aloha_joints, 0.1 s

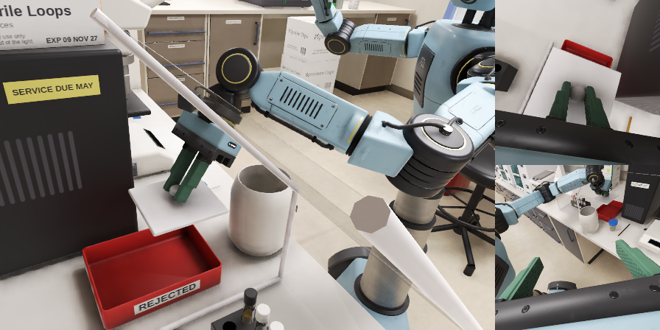R joints 77 26 -32 91 -66 88 -27, 433 -48 411, -12 88 -45, 99 14 0, 110. L joints 70 62 -56 79 -135 89 63, 549 571 173, 34 48 -81, 81 -59 -1, 22. Torso joints 322. Camera 356 1022 508, 16 -85 -50, -97 -22 8
[1.218, 1.075, -0.972, 1.384, -2.363, 1.556, 1.105, 0.20, 1.345, 0.447, -0.556, 1.594, -1.159, 1.544, -0.469, 1.00, 0.322]

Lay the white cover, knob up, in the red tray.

[1.185, 1.022, -0.988, 1.238, -2.394, 1.436, 1.067, 0.00, 1.345, 0.447, -0.556, 1.594, -1.159, 1.544, -0.469, 1.00, 0.322]
